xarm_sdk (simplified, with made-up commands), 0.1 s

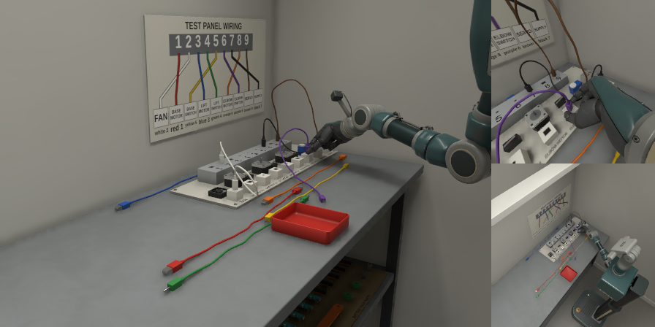R 579 -419 48, 65 29 -70, 45 -89 6, 10, tips 16 29 124, 15 66 125, 7 43 68, -10 41 61, -22 40 55. Base. Camera 13 854 399, 51 -81 -28, -85 -53 1
arm.set_servo_cartesian([579.5, -418.6, 48.0, 175.4, -45.1, 30.4])
arm.set_gripper_position(93)
arm.move_thumb(15.9, 29.3, 124.4)
arm.move_index(14.8, 66.1, 125.4)
arm.move_middle(6.5, 43.4, 68.4)
arm.move_ring(-10.3, 41.2, 61.3)
arm.move_little(-21.7, 39.7, 55.1)
base.move(0.0, 0.0, 0.0)

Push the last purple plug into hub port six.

arm.set_servo_cartesian([569.2, -423.1, 59.2, 175.8, -45.0, 30.4])
arm.set_gripper_position(108)
arm.move_thumb(15.0, 27.6, 124.4)
arm.move_index(14.5, 66.0, 124.9)
arm.move_middle(6.5, 44.1, 70.6)
arm.move_ring(-10.4, 42.4, 62.8)
arm.move_little(-21.3, 39.9, 56.6)
base.move(-0.1, 0.0, 0.0)
